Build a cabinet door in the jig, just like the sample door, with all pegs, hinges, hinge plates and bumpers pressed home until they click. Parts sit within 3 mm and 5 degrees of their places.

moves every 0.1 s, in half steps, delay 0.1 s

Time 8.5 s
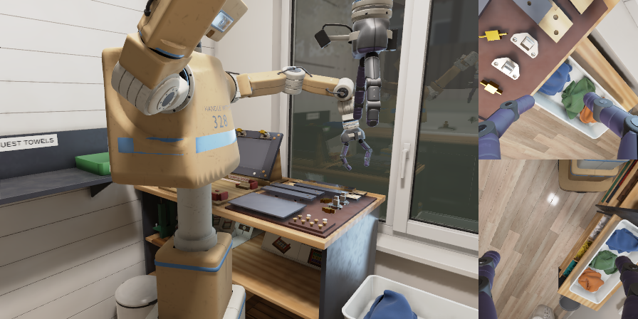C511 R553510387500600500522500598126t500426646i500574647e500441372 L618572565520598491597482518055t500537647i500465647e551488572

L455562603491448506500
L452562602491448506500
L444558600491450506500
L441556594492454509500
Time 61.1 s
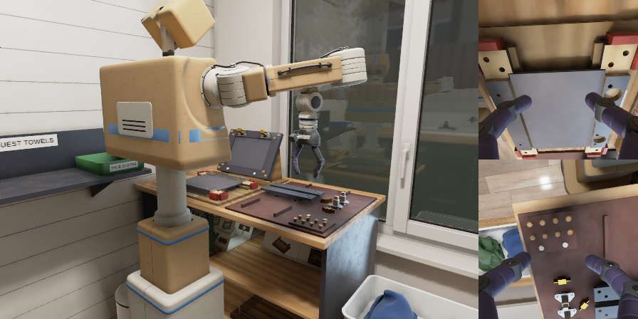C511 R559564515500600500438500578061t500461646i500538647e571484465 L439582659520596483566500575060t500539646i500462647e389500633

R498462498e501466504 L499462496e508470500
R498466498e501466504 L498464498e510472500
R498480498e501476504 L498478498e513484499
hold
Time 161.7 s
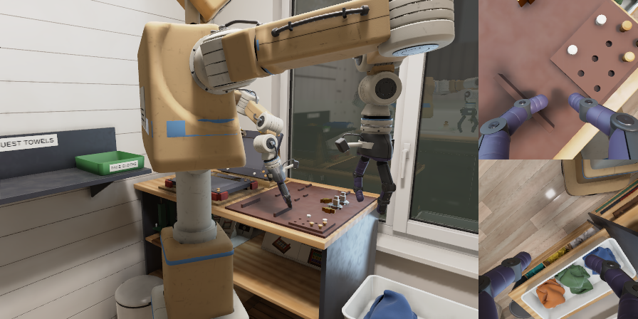C511 R571557415500600500484500599061t500461646i500538647e558476366 L550598525536593500499500400022t500520646i500481646e509507572

L564508401498548498500
L551510417498540498500
L534510438498530500500
L517506467498516500500
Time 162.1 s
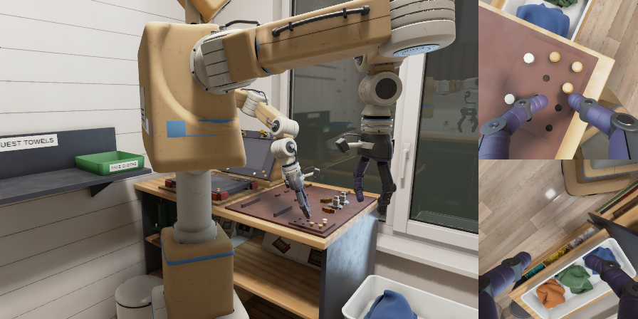C511 R571558414500600500484500599061t500461646i500538647e558476366 L561600507535593489471500404022t500520646i500481646e516508558

L507502487
L500500500498502498500
hold
hold
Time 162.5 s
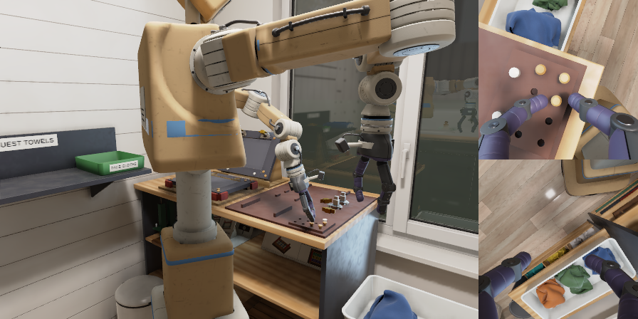C511 R571557415500600500484500599061t500461646i500538647e558476366 L563601505535593488468500405022t500520646i500481646e516508557

hold
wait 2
L495498505
hold
hold
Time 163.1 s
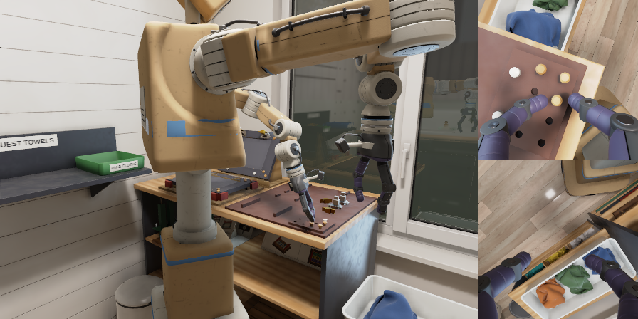C511 R571558415500600500484500599061t500461646i500538647e558476366 L562601506535593488468500405022t500520646i500481646e516508557

hold
L496506501
L496514501
L496520501
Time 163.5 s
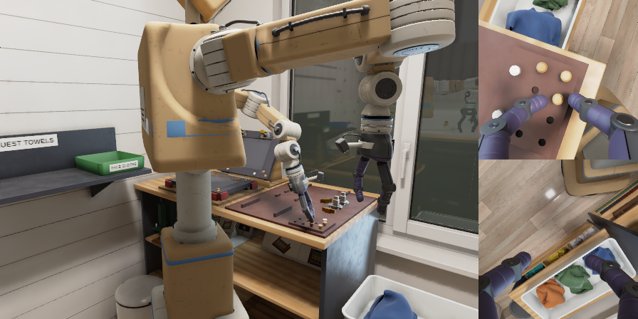C511 R571558415500600500484500599061t500461646i500538647e558476366 L562602506535593488468500405022t500520646i500481646e516508557

L497520503
L498516502
L498510502t500495500i500504500
L496504501
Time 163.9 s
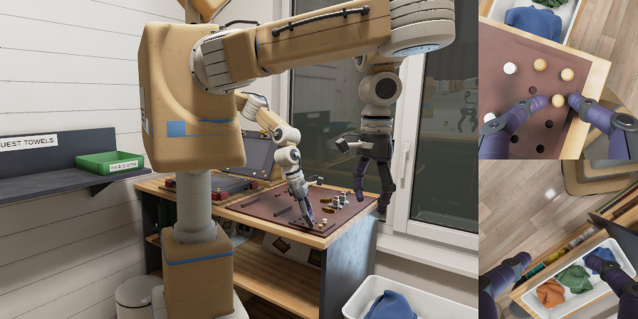C511 R571558415500600500484500599061t500461646i500538647e558476366 L562606506535593488468500405020t500519646i500481646e515511556

L498500502t500495500i500504500
Lt500497500i500505500
Lt500494498i500508498
Li500507497
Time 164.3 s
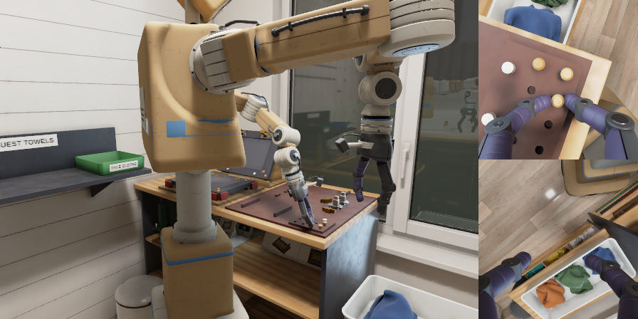C511 R571557415500600500484500599061t500461646i500538647e558476366 L562607506535593487468499405012t500515646i500486646e515512556

Lt500493497i500507497
L497490503502498498500t500492497i500508497
L497482503t500491497i500508497
L498472500500500500500t500491497i500510496
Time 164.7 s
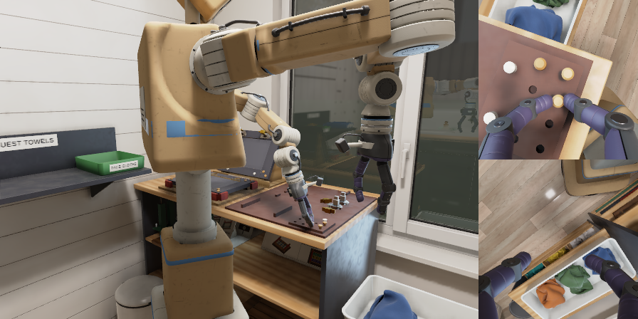C511 R571558415500600500484500599061t500461646i500538647e558476366 L562605506536593489468501405009t500513646i500487646e515511556

L495466503t500493498i500509497
L485466521500494500500t500495498i500507497
L474470546500484500500i500507498
L456478570500474500500
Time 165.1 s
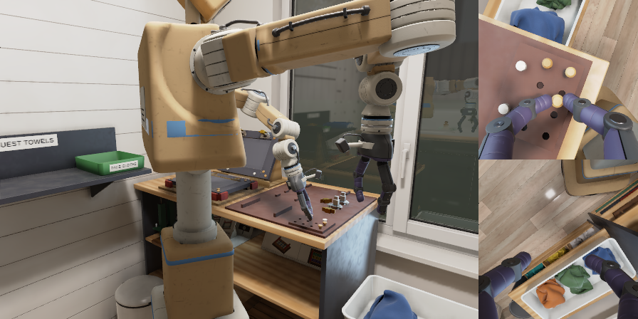C511 R571558415500600500484500599061t500461646i500538647e558476366 L560599510536593490473500404010t500513646i500486646e514507562

L444482590500466500500i500509497
L434486600500462500500t500494498i500510496
L427488601500460500500i500511496
L423490602500458502500t500493497i500512495
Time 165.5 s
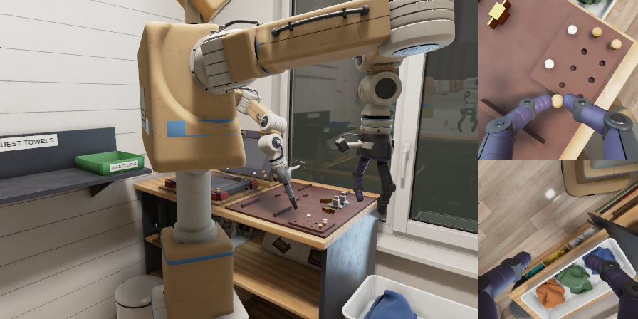C511 R571557415500600500484500599061t500461646i500538647e558476366 L549596527538593498495500400009t500513646i500486646e509506573

L421490602502458502500t500492497i500513495e450486563
L419492601502458502500i500512496e446484562
L417492599502458500500i500511496
L414494598502458500500
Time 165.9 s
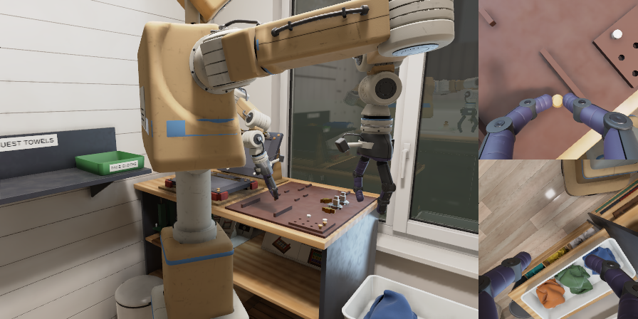C511 R571558415500600500484500599061t500461646i500538647e558476366 L531595551536593510528500404009t500512646i500486646e494503591

L412494598500458500500t500494497i500510496
L410494595500456500500t500494498i500509497
L411494593502458500500t500495498i500507497
L409496591502458502500t500496498
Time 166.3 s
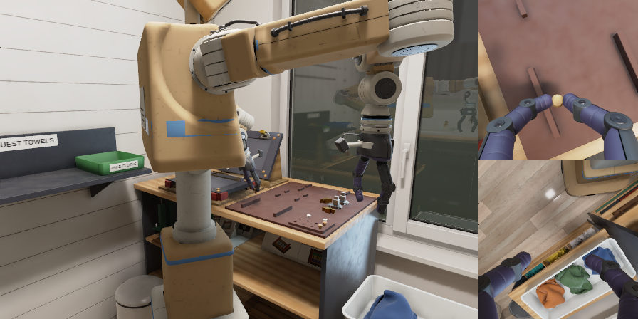C511 R571557415500600500484500599061t500461646i500538647e558476366 L516594568532593519552499415009t500513646i500486646e480502600

L410496587500458502500t500497499i500505498
L406496586500456500500
L402494585502458500500t500496499
L402494583502458500500i500506498
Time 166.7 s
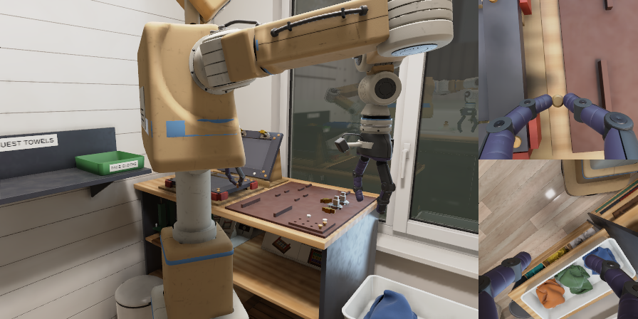C511 R571557415500600500484500599061t500461646i500538647e558476366 L494593589523593529577500437010t500513646i500486646e450496607

L403496580500458500500
L401496581500456500500
L400496577500458500500
L398496574500460500500i500505499
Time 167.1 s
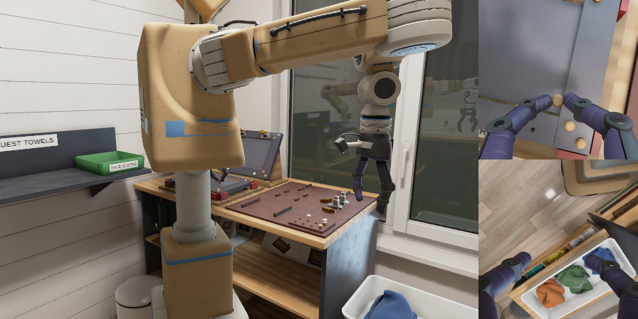C511 R571557415500600500484500599061t500461646i500538647e558476366 L474593606513593535593500463010t500513646i500486646e427489604

L397496570500460500500e418474470
L393496571500458500500i500505498e426480466
L391498569502458498500t500497499
L392498563502460500500
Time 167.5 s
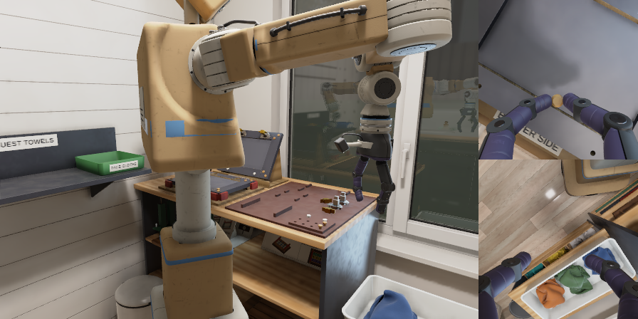C511 R571557415500600500484500599061t500461646i500538647e558476366 L452593621503593537600500491010t500513646i500486646e412484597

L391498562502460500500
L396500557500462500500
L404502547500466500500e477500485
L427504534500474500500e489504494
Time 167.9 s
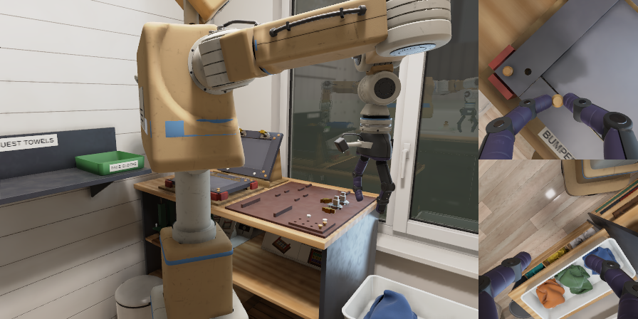C511 R571557415500600500484500599061t500461646i500538647e558476366 L433593632494593536599500515010t500513646i500486646e407482594

L451506520502482500500e498504500
L474502509e500502500
hold
hold
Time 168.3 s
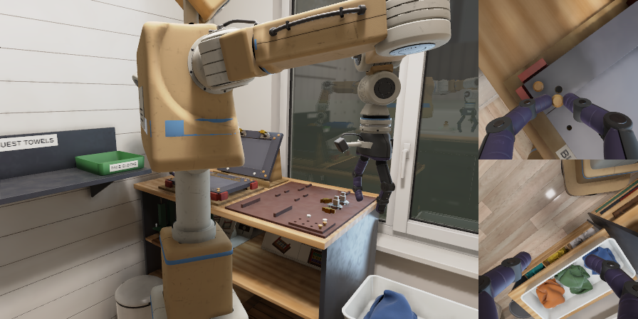C511 R571557415500600500484500599061t500461646i500538647e558476366 L424594636490593536597500526010t500513646i500486646e405482593

hold
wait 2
L501498496500498500500
L502498492
L501496494500500500500
